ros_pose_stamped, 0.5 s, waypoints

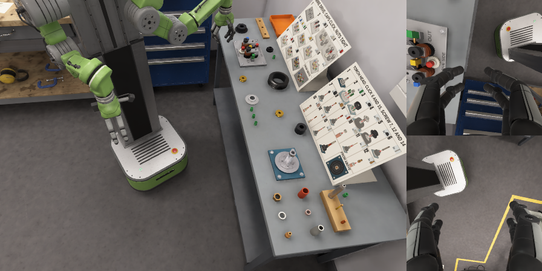R 308 -162 966, 0 0 -100, 97 -23 0, 126, tips 18 -74 147, 18 74 147, -18 74 147, -18 -74 147. L 54 517 927, 0 -1 -100, -29 -96 1, 37, tips 18 25 147, 18 -27 147, -18 -27 147, -18 27 147. Base. Camera 953 -222 1761, -45 32 -83, 55 83 2
right_pose: {position: {x: 0.3076, y: -0.1619, z: 0.9660}, orientation: {x: 0.784, y: 0.621, z: -0.001, w: 0.001}}
right_gripper: {position: 0.1261}
right_thumb: {thumb_x: 0.0184, thumb_y: -0.0738, thumb_z: 0.1467}
right_index: {index_x: 0.0184, index_y: 0.0737, index_z: 0.1467}
right_middle: {middle_x: -0.0184, middle_y: 0.0737, middle_z: 0.1467}
right_ring: {ring_x: -0.0184, ring_y: -0.0737, ring_z: 0.1467}
left_pose: {position: {x: 0.0538, y: 0.5171, z: 0.9271}, orientation: {x: 0.989, y: -0.145, z: 0.000, w: 0.003}}
left_gripper: {position: 0.0367}
left_thumb: {thumb_x: 0.0180, thumb_y: 0.0253, thumb_z: 0.1466}
left_index: {index_x: 0.0184, index_y: -0.0273, index_z: 0.1467}
left_middle: {middle_x: -0.0184, middle_y: -0.0272, middle_z: 0.1468}
left_ring: {ring_x: -0.0184, ring_y: 0.0271, ring_z: 0.1467}
base: {forward: 0.0000, left: 0.0000, turn_left: 0.000}

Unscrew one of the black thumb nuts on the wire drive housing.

right_pose: {position: {x: 0.3131, y: -0.1614, z: 0.9655}, orientation: {x: 0.629, y: 0.778, z: 0.002, w: 0.000}}
right_middle: {middle_x: -0.0184, middle_y: 0.0736, middle_z: 0.1467}
left_pose: {position: {x: 0.0577, y: 0.5590, z: 0.9251}, orientation: {x: 0.822, y: -0.569, z: 0.002, w: 0.001}}
left_gripper: {position: 0.0192}
left_thumb: {thumb_x: 0.0180, thumb_y: 0.0184, thumb_z: 0.1465}
left_index: {index_x: 0.0184, index_y: -0.0177, index_z: 0.1466}
left_middle: {middle_x: -0.0184, middle_y: -0.0176, middle_z: 0.1467}
left_ring: {ring_x: -0.0184, ring_y: 0.0167, ring_z: 0.1458}
base: {forward: 0.0000, left: -0.0001, turn_left: 0.000}
